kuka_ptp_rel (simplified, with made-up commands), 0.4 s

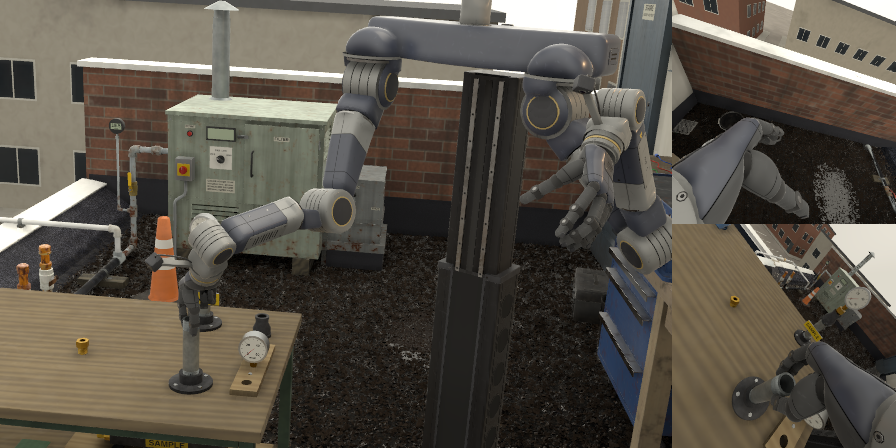R joints -6 38 18 47 -44 -100 115, 501 -325 132, 0 0 -100, -54 -84 -1, 25, tips 15 27 124, 24 67 125, 6 67 125, -10 43 56, -22 42 51. L joints 87 47 -45 127 57 -96 78, 422 345 488, 50 -56 -66, -60 -78 20, 96, tips 15 12 123, 21 -106 124, 4 -106 125, -13 -107 122, -28 -104 102. Torso joints 830. Base. Camera 1568 770 803, -78 -55 -28, -59 81 5

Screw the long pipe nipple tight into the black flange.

R: PTP_REL {A1 3.94, A2 9.21, A3 5.27, A4 -14.79, A5 1.01, A6 -3.66, A7 19.93}
R: GRIP(10.3)
R: SET_thumb({thumb_x 0.3, thumb_y -0.7, thumb_z -0.1})
R: SET_middle({middle_x 0.2, middle_y 1.6, middle_z 0.4})
L: PTP_REL {A1 0.22, A2 -0.08, A3 0.12, A4 0.08, A5 0.20, A6 -0.06, A7 -0.15}
